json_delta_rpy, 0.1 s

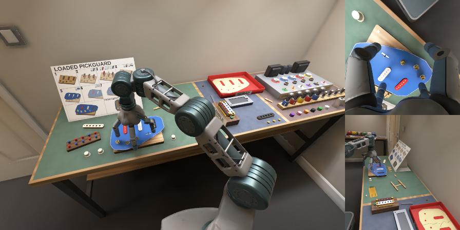R 477 311 75, 0 0 -100, -11 99 0, 144, tips 0 -82 158, 82 0 158, 0 81 158, -82 0 158. Base. Head -3 44. Camera 22 159 618, 72 -3 -69, -5 -100 0

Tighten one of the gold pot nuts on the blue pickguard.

{"arm": {"position": {"x": 0.1, "y": -0.1, "z": 1.7}, "rotation": {"roll": 0.0, "pitch": 0.0, "yaw": 8.7}, "grip": 0.78, "thumb": {"thumb_x": 0.0, "thumb_y": 3.6, "thumb_z": 0.7}, "index": {"index_x": -3.0, "index_y": 0.0, "index_z": 0.9}, "middle": {"middle_x": 0.0, "middle_y": -3.8, "middle_z": 0.7}, "ring": {"ring_x": 4.3, "ring_y": 0.0, "ring_z": 0.6}}}
